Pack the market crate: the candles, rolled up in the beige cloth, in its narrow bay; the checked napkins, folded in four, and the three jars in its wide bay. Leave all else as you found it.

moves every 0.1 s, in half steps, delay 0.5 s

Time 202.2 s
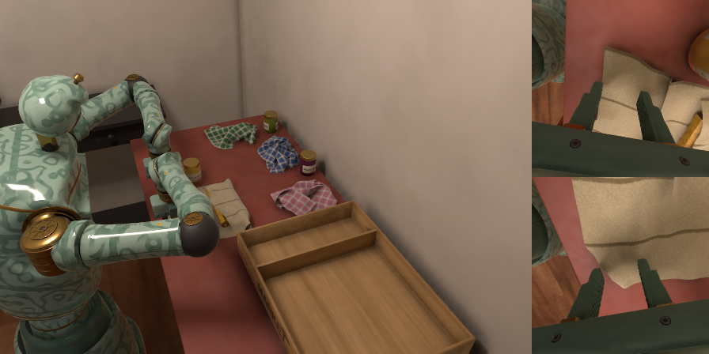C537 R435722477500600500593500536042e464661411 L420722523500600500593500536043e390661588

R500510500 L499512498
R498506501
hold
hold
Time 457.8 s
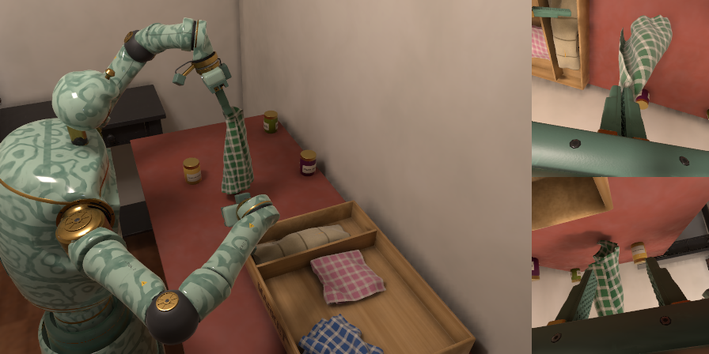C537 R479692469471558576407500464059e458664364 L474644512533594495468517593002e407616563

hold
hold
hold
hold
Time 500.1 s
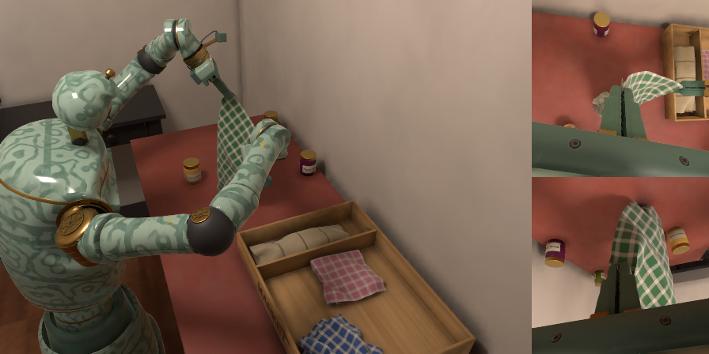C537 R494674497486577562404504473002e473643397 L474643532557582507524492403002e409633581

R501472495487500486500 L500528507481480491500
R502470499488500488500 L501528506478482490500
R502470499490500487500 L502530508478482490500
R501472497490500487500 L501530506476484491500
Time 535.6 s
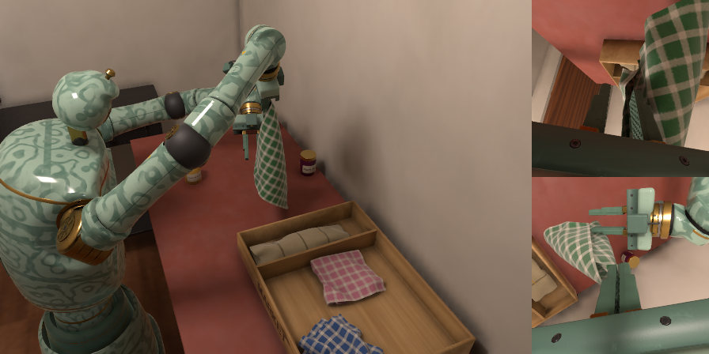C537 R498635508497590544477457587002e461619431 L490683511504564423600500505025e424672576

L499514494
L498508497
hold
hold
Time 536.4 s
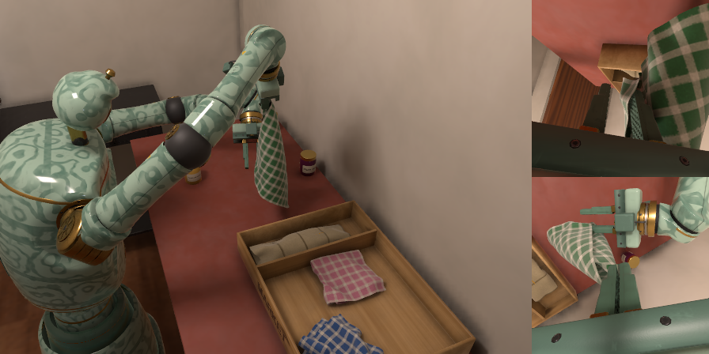C537 R498635508497590544477457587002e461619431 L490688508504564423600500505025e424675575

L499500498500500500492
L499502498
L499504498500500500492
hold
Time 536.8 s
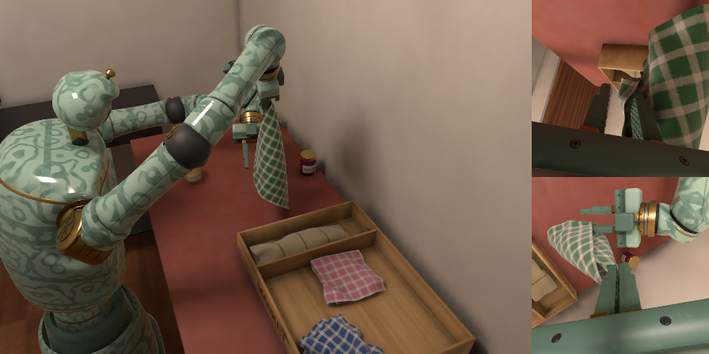C537 R498635508497590544477457587002e461619431 L490688508504564423600500505025e424675575

L499502498500500500497
hold
L499500498500500500497
hold
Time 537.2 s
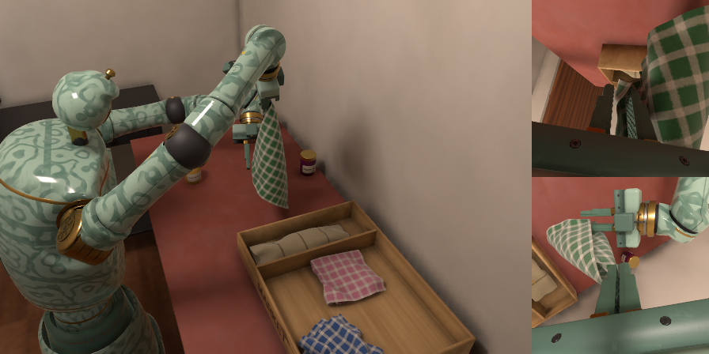C537 R498635508497590544477457587002e461619431 L490688508504564423600500505009e424675575

hold
hold
hold
hold
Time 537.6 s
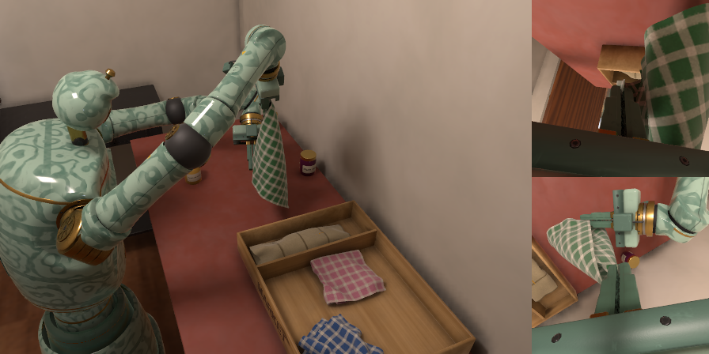C537 R498635508497590544477457587002e461619431 L490689508504564423600500505002e424676575

hold
hold
hold
R500498500500512504500 L498498504502498496500
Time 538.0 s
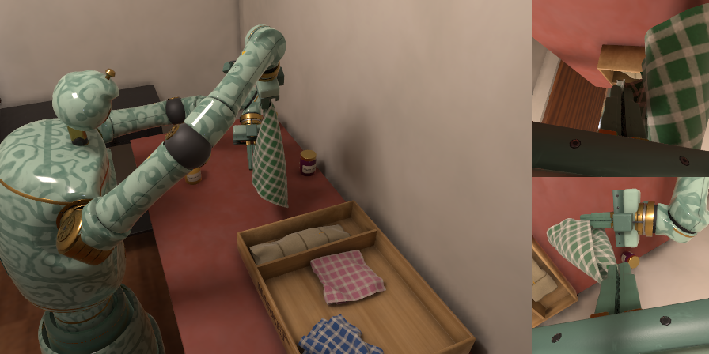C537 R498635508497590544477457587002e461619431 L490689508504564423600500505002e424676575

R499500498501526509500 L496496505502494492500
R499500498501532509500 L497496506502492492500
R498498497501532509500 L497496506502492492500
R499498498502532511500 L499496505502494492500
R499498498502532511500 L499496505502494492500
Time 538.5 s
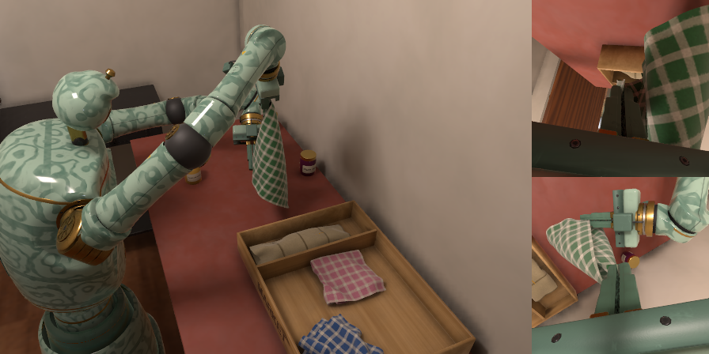C537 R498635508498590544480456588002e461619431 L490689508505565424600499506002e424676576

R499498498502532511500 L499496505502492492500
R498498497502532511500 L497496506504492491500
R499500498502532511500 L497496506502492492500
R499500498502532511500 L497496506502494492500
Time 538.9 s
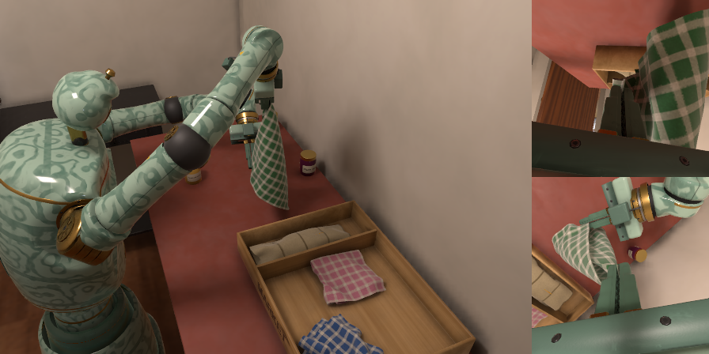C537 R498636507501590544504456590002e461618429 L489688509513565425599493511002e421677579

R499500498500532512500 L497498506502494492500
R499498498499532510500 L497496506502494492500
R501498497501532509500e493492495 L498496504501494495500
R500498496502532508500 L499496505502496499500
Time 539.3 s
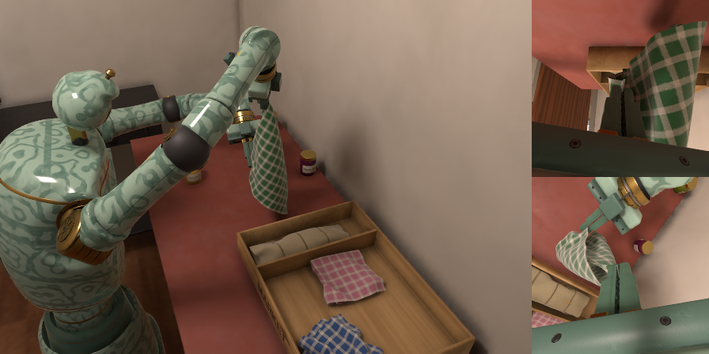C537 R498636507504589545528456585002e461618427 L489688511521566427598487516002e418678582

R500498496505532509500 L497498506503498501500
R500500496505532509500 L497496506
R500500496502532508500 L497496506502498499500
R500498496502532508500 L499496505
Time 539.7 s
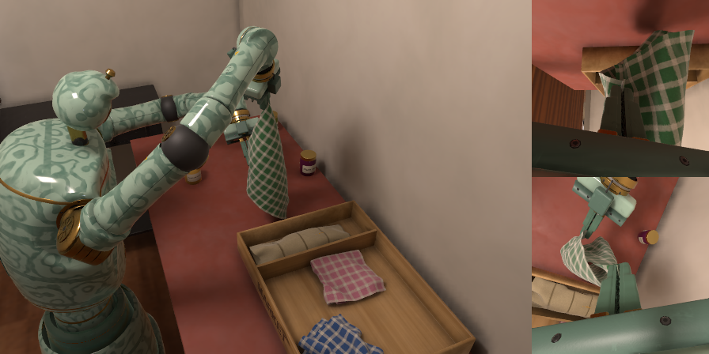C537 R498636507507590543550459577002e460617427 L489687512527565429596482520002e416678584

R500498496502534508500 L499496505
R500498496504532507500 L497496506501498502500
R500498496504532507500 L497496506
R500498496503532510500 L497496506503498501500
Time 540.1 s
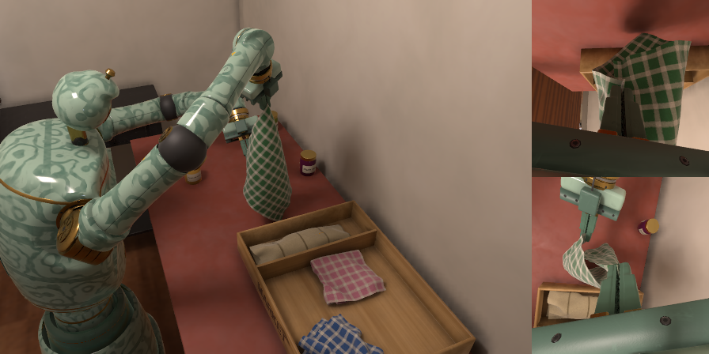C537 R498636506512589543568461562002e459616424 L489687513528566431596482521002e416677585

R500498496503532510500 L499496505502498499500
R500500496502532508500 L499496505502498499500
R500498496502532508500 L497496506500498500500
R500498496504534507500e488488500 L497496506501498502500
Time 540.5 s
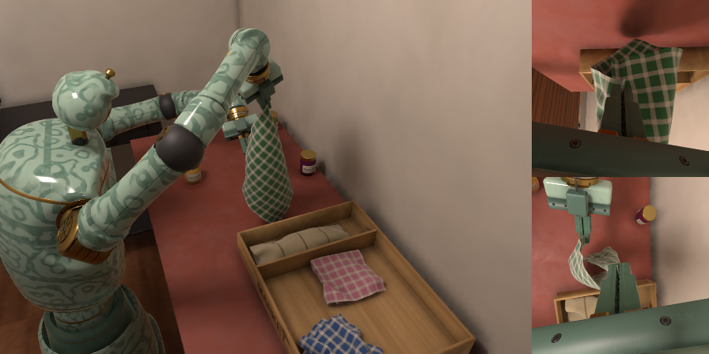C537 R499636505517589542583464543002e458615423 L488686515528567431596482522002e415677586

R500500496505534509500 L497496506503498501500
R500500496507534508500 L497494506503498501500
R501500495507532508500 L497494506503496501500
R500500493507532508500 L498494508
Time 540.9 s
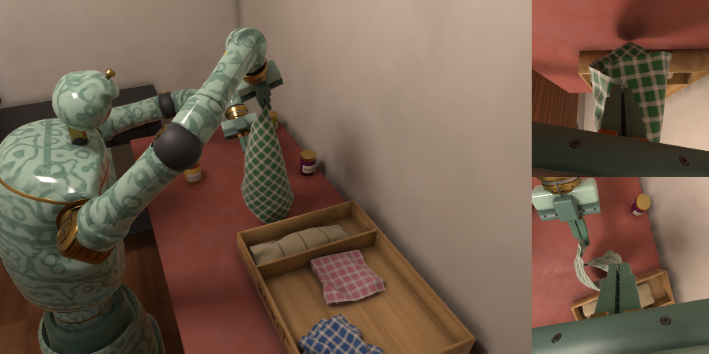C537 R499636505520590539593470522002e457614423 L488686516529568432596482523002e414676587

R499500494507534508500 L498494508503498501500
R500500496507534508500 L498494508503498501500
R501500495505534509500 L497496506503498501500
R501500495505534509500 L495496507503498501500
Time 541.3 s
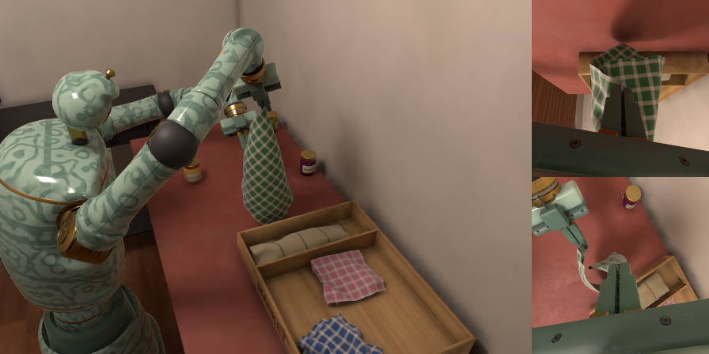C537 R499636504523590538597475500002e456612423 L488685518529569434595482524002e414675587

R500500493507534508500 L496494509504498502500
R499500494507534508500 L498494508504498502500
R500498493507534508500 L497494506503498501500
R500500496507532508500 L497494506504498500500
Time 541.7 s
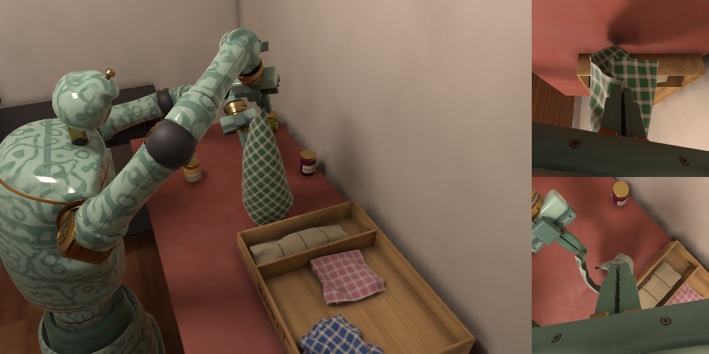C537 R500637503527589536595481476002e455611421 L488684519530570436595483526002e414674588

R500502496507532508500 L498492508504498500500
R501502495507532508500 L498492508505498501500
R501500495509532507500e504504500 L499492510505496501500
R501500495509532507500 L499490510506496499500
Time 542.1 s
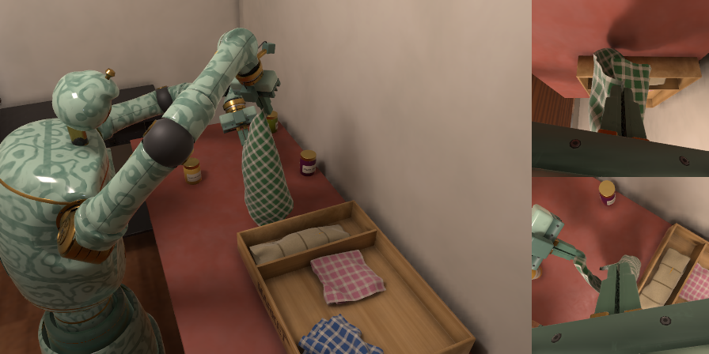C537 R500637502530590533586489450002e454610422 L487683521530572438595483526002e413672588

R501502495509532507500 L498490508506498499500
R501500495507532508500 L496490509505498501500
R501500495507532508500 L496492509505498501500
R501502495509532507500 L497490511504496500500
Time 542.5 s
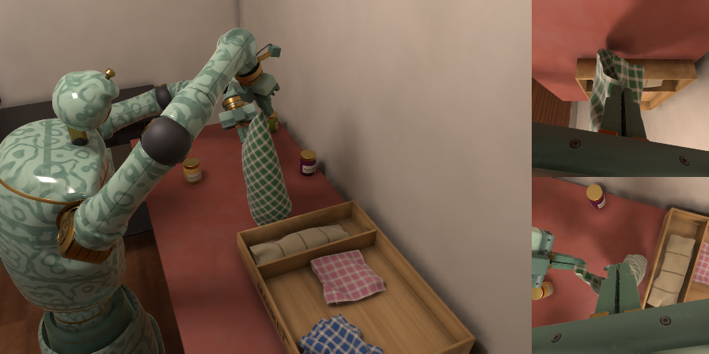C537 R501637501532590530573497431002e454610422 L487682523531575441595483527002e413670589

R501502495509532507500 L499490510506496499500
R500500493509532507500 L498492508507498500500
R501500495507532508500 L498492508505498501500
R501502495506530506500 L498490508504498500500
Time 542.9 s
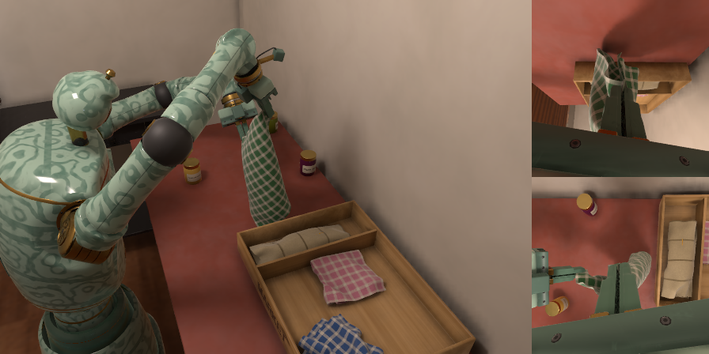C537 R501638500534590528557504418002e454610422 L487680525531577444594482528002e413668589

R501502497505520504500
hold
R499498498500502500500
hold
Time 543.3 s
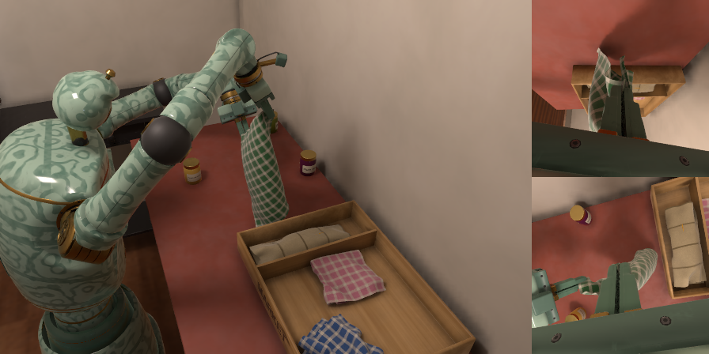C537 R502638499535590524534512407002e453610422 L487679527532579448594481529002e412665589

L498498501
hold
hold
hold
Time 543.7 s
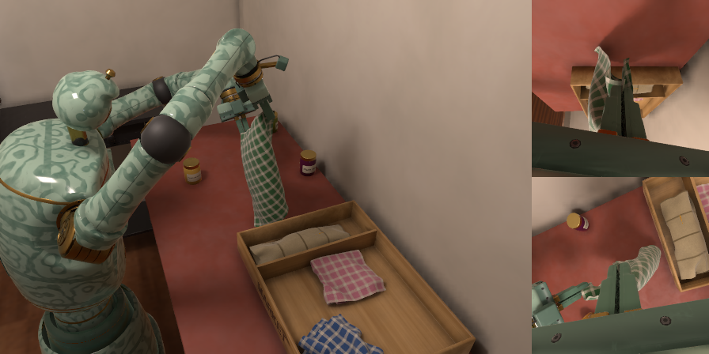C537 R502639498535591523525514404002e453610423 L486678528533580449593480529002e412664589

hold
hold
hold
hold
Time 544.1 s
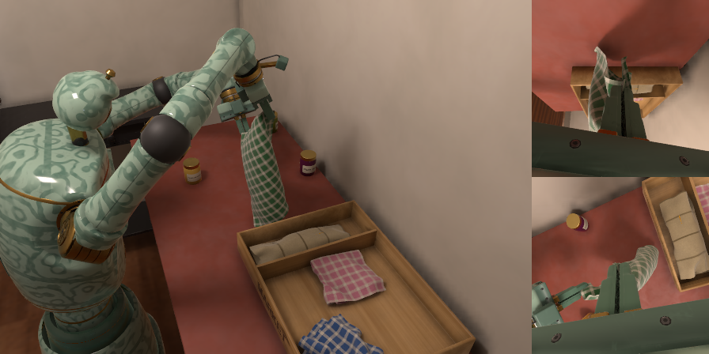C537 R502639498536591523525514404002e453609423 L486678528533580449593480529002e412664589

hold
hold
hold
hold
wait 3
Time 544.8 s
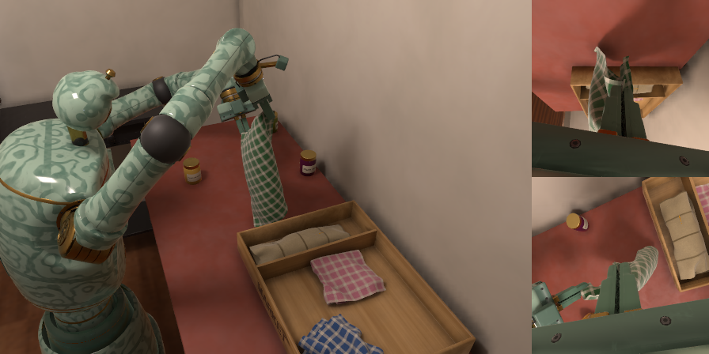C537 R502639498536591523525514404002e453609423 L486678528533580449593480529002e412664589

hold
hold
hold
hold
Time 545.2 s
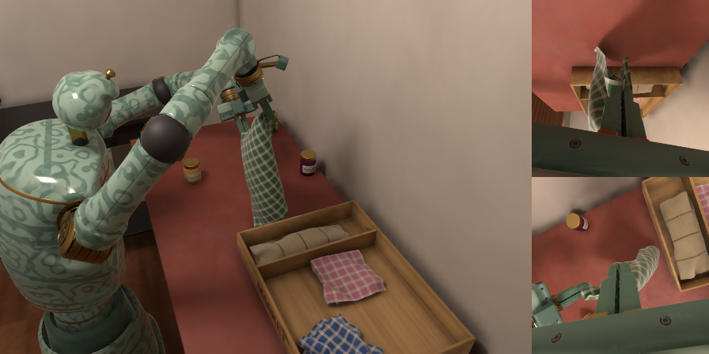C537 R502639498536591523525514404002e453609423 L486678528533580449593480529002e412664589

R500502496506514503500 L499490505507496500500
R502504492510528506500e511508491 L498480513513494502500
R505504488511534507500 L497474515514494501500
R506506490511536507500 L498476517514494501500
R506508490510536506500 L498478517514494501500
R506506490510536506500 L498476517514494501500
R505504488511534507500 L497476515514494501500
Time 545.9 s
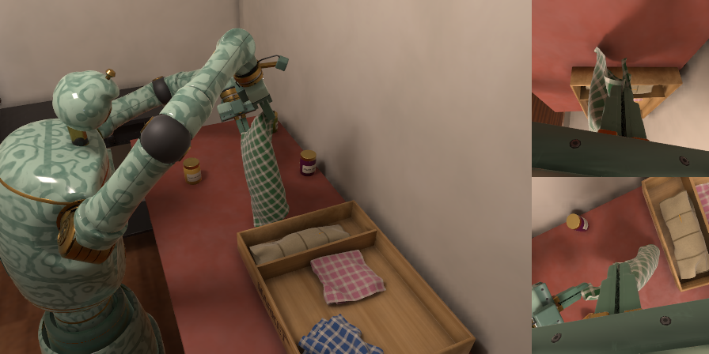C537 R502639498536591523519517403002e453610422 L486677529534581452593479530002e412661589

R504504491511534507500 L497476515514494501500
R504506491511536507500 L498476517514494501500
R506506490510536506500 L498474517514492501500
R506506490510534506500 L498476517514492501500
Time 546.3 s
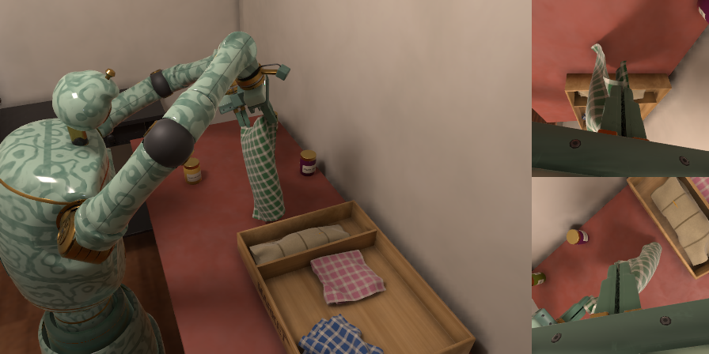C537 R504641496537591520493525403002e454611421 L486672533534586462592477532002e412655588

R506506490511534507500 L499476514514494501500
R504506491513534506500 L501474513516494500500
R506508494512532505500 L503470510518494499500
R506508494511530503500 L503468510520494498500
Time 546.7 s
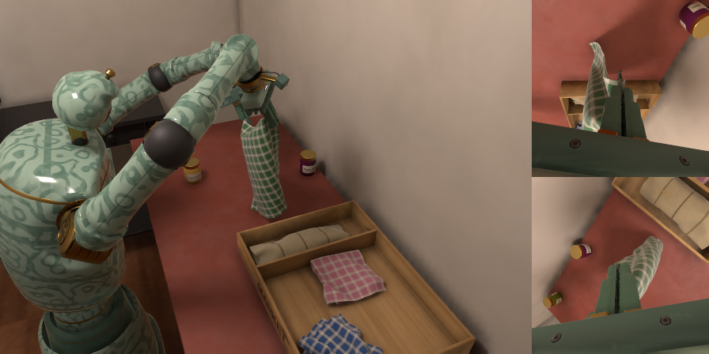C537 R505642494537591518467531411002e455611420 L486667536535589472591474533002e412649586

R506508494512530505500 L503468510520494498500
R506508494512532505500 L504470511518494499500
R507508496512532505500 L503470510518494499500
R507508496509530504500 L503468510518494499500
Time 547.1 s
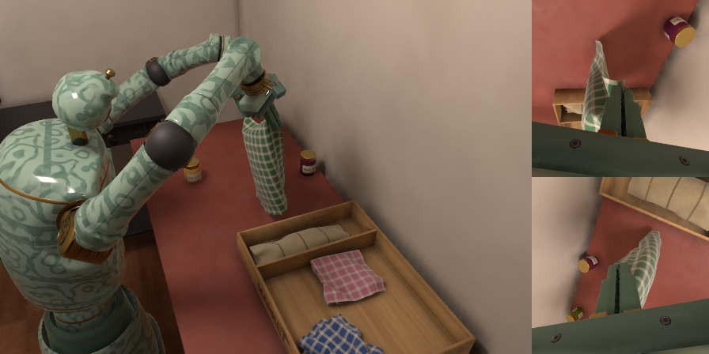C537 R506644492537591517445536424002e455612419 L487662539536592484589471535002e412642583

R506506494512530505500 L503468510520494498500
R506508494512530505500 L503468510520494498500
R506508494512530505500 L502470508517494497500
R502506496506518503500 L500480504511496498500
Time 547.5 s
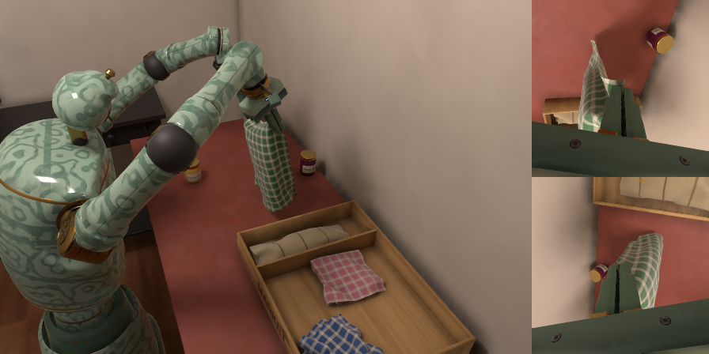C537 R508645491537591516431539439002e456612419 L487657541537593496588466534002e413637579

L499492503
R498498501
hold
R500498500500502500500
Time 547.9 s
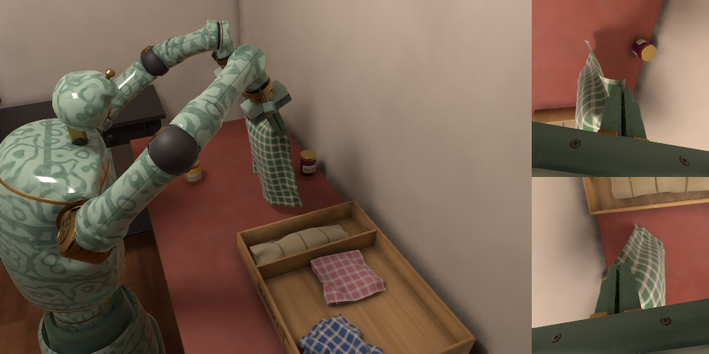C537 R510648490538591515417541462002e457613419 L489649544538592511586461533002e413630572

hold
hold
hold
hold
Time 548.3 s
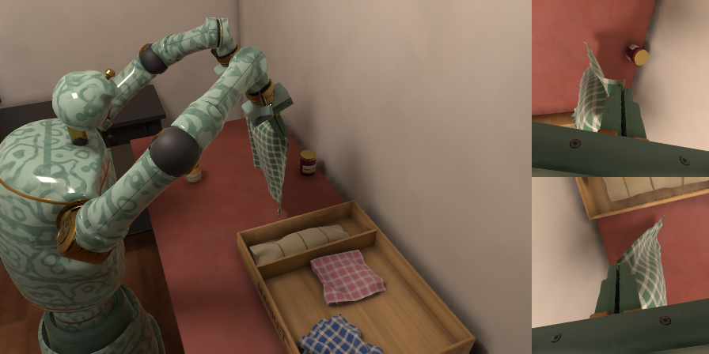C537 R510648490538591515415540467002e457613419 L489648544538591515585459532002e413629572

hold
hold
hold
hold
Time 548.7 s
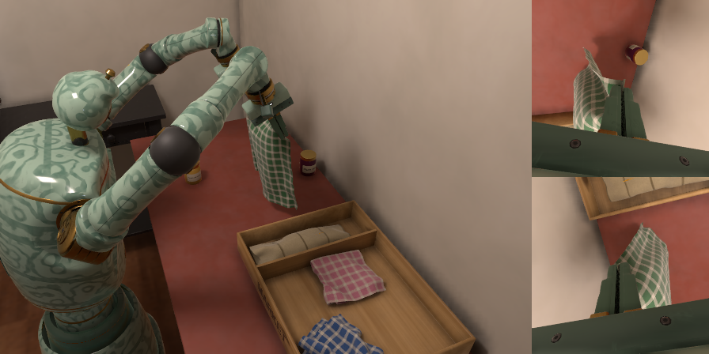C537 R510648490538592514414540468002e457613419 L489648544538591515585459532002e413629572

hold
hold
hold
hold
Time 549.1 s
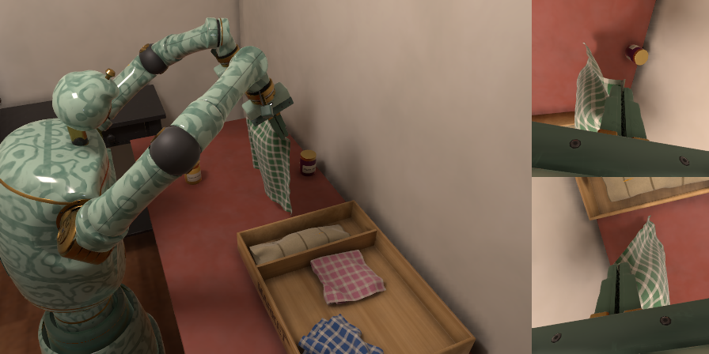C537 R510648490538592514414540468002e457613419 L489648544538591515585459532002e413629572

hold
hold
hold
hold
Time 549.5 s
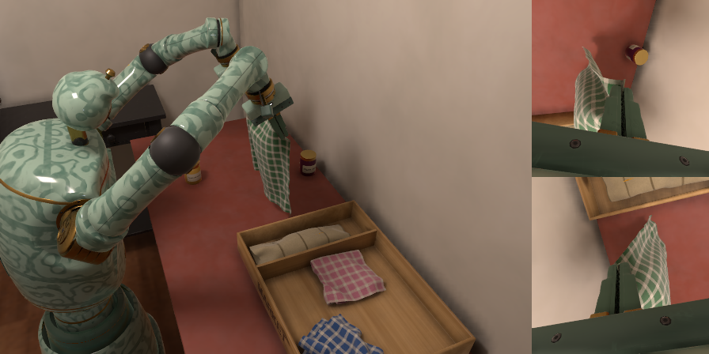C537 R510648490538592514414540468002e457613419 L489648544538591515585459532002e413629572

hold
hold
hold
hold
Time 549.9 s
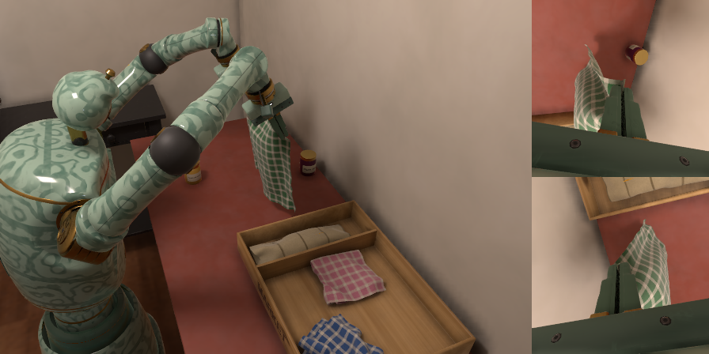C537 R510648490538592514414540468002e457613419 L489648544538591515585459532002e413629572

hold
hold
hold
hold
